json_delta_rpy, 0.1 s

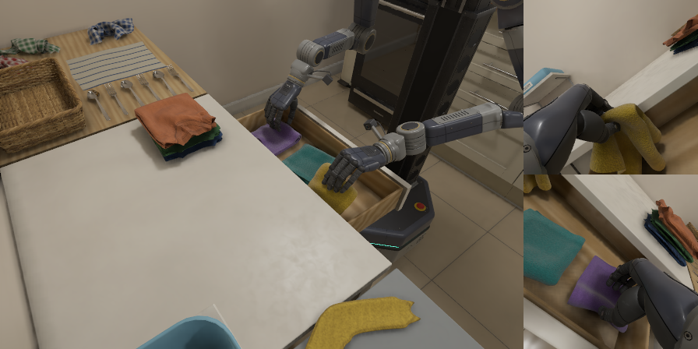R 453 -146 727, 4 1 -100, 99 13 4, 38, tips 15 20 124, 21 73 125, 4 74 125, -12 74 121, -28 76 109. L 561 183 797, 69 -10 -72, -71 10 -70, 3, tips 16 -36 125, 21 -55 127, 1 -53 126, -12 -44 120, -27 -48 109. Base. Camera 1031 567 1415, -40 -58 -71, -82 57 0

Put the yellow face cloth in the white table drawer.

{"right": {"position": {"x": -3.1, "y": -0.1, "z": 4.1}, "rotation": {"roll": -0.5, "pitch": 0.3, "yaw": 0.0}}, "left": {"position": {"x": 0.9, "y": 0.1, "z": -3.0}, "grip": 0.00}}
